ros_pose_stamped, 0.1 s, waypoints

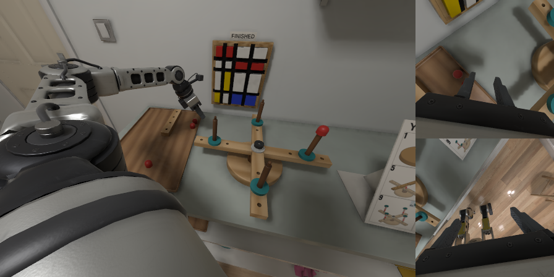R 363 -178 269, 0 0 -100, 0 -100 0, 110. L 451 530 108, 44 -12 -89, -26 -96 0, 42. Base. Head 49 41. Camera 95 64 470, 49 57 -66, 76 -65 0
right_pose: {position: {x: 0.3625, y: -0.1783, z: 0.2688}, orientation: {x: -1.000, y: 0.000, z: 0.000, w: 0.001}}
right_gripper: {position: 0.1100}
left_pose: {position: {x: 0.4512, y: 0.5304, z: 0.1085}, orientation: {x: 0.963, y: -0.129, z: 0.235, w: 0.032}}
left_gripper: {position: 0.0416}
base: {forward: 0.0000, left: 0.0000, turn_left: 0.000}
head: {pan: 0.859, tilt: 0.721}

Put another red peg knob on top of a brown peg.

right_pose: {position: {x: 0.3618, y: -0.1792, z: 0.2687}, orientation: {x: -1.000, y: 0.000, z: 0.000, w: 0.001}}
left_pose: {position: {x: 0.4371, y: 0.5794, z: 0.0680}, orientation: {x: 0.966, y: -0.093, z: 0.241, w: 0.021}}
